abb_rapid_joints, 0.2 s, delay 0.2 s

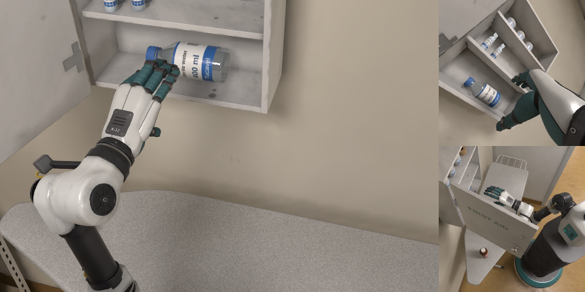R joints 22 11 139 -51 -75 16, 385 -405 1334, 50 -74 -44, 33 -31 89, 96, tips 15 -9 124, 21 102 125, 4 102 125, -13 103 122, -28 102 104. Torso joints 432. Camera -270 -189 1860, 65 -33 -68, -47 -88 -3
MoveAbsJ [21.8,10.9,139.2,-51.2,-74.8,15.9], vmax, fine, tool0;
g_MoveTo 96.0;
Set_thumb [15.1,-8.6,124.1];
Set_index [21.3,102.4,125.3];
Set_middle [4.2,102.3,125.5];
Set_ring [-12.7,102.5,121.8];
Set_little [-27.8,101.7,103.7];
Set_torso [432.5];

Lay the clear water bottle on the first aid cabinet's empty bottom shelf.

MoveAbsJ [21.9,10.7,139.2,-51.3,-74.7,15.7], vmax, fine, tool0;
Set_thumb [15.2,-9.0,124.4];
Set_index [21.5,102.5,125.8];
Set_middle [4.3,102.6,125.5];
Set_ring [-12.6,103.0,121.8];
Set_little [-27.7,102.2,103.9];
